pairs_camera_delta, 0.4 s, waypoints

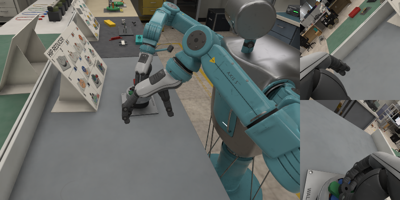R -28 -59 867, -3 80 59, -43 53 -73, 15, tips 14 32 124, 23 63 125, 6 60 124. L -2 39 543, -4 81 58, 98 -7 16, 96, tips 15 12 123, 21 -106 124, 4 -106 125. Base. Camera 1409, 3 -81 -58

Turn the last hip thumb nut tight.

R: position x=+1 y=+1 z=-2 rotation rx=-1.7 ry=+36.4 rz=+26.2 grip=-15 thumb thumb_x=+4 thumb_y=+10 thumb_z=-3 index index_x=+0 index_y=-4 index_z=-1 middle middle_x=+0 middle_y=-4 middle_z=-1 | L: position x=+1 y=+0 z=+0 | base forward=+0 left=+0 turn_left=+0.0
